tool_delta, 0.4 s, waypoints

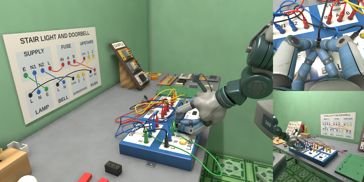R 138 330 608, -60 66 46, 80 53 28, 10, tips 0 -18 157, 18 0 157, 0 11 155, -17 0 157. Base. Camera 396, -2 33 94, 100 5 0

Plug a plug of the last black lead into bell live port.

R502500502492484494526t500496500i506500500m500523504r494500500 B500500500
